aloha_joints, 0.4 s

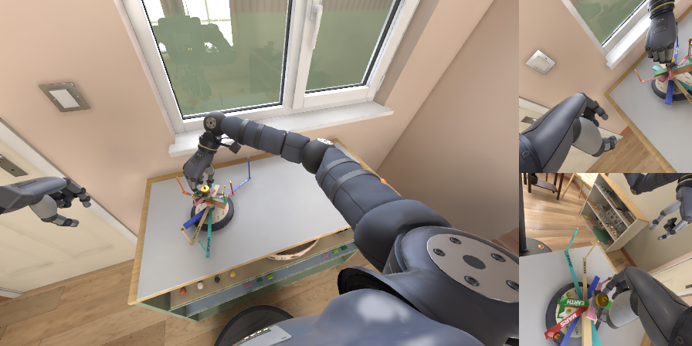R joints 72 22 -70 72 104 -82 -67, 545 -28 160, 0 0 -100, -38 92 0, 12, tips 15 28 124, 15 67 125, 7 43 74, -10 41 66, -21 39 59. L joints 52 60 -34 122 67 -84 28, 502 253 269, 2 -1 -100, -94 33 -2, 20, tips 15 -22 125, 15 -72 126, 6 -43 74, -10 -40 66, -21 -39 60. Torso joints 712. Base. Head -26 46. Camera 124 -33 624, 63 -30 -72, -43 -90 0
[0.916, 1.056, -0.596, 2.128, 1.162, -1.469, 0.494, 0.21, 0.015, -0.022, 0.125, 0.015, -0.072, 0.126, 0.006, -0.043, 0.074, -0.010, -0.040, 0.066, -0.021, -0.039, 0.060, 1.264, 0.380, -1.222, 1.259, 1.818, -1.427, -1.163, 0.13, 0.015, 0.028, 0.124, 0.015, 0.067, 0.125, 0.007, 0.043, 0.074, -0.010, 0.041, 0.066, -0.021, 0.039, 0.059, 0.712, 0.000, 0.000, 0.000, -0.449, 0.801]

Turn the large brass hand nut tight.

[0.916, 1.056, -0.595, 2.125, 1.164, -1.468, 0.492, 0.21, 0.015, -0.022, 0.125, 0.015, -0.072, 0.126, 0.006, -0.043, 0.074, -0.010, -0.040, 0.065, -0.021, -0.039, 0.060, 1.247, 0.562, -1.291, 1.635, 1.453, -1.058, -0.262, 0.00, 0.016, 0.038, 0.122, 0.016, 0.057, 0.123, 0.007, 0.043, 0.069, -0.010, 0.041, 0.061, -0.020, 0.039, 0.055, 0.711, 0.000, 0.000, 0.000, -0.452, 0.801]
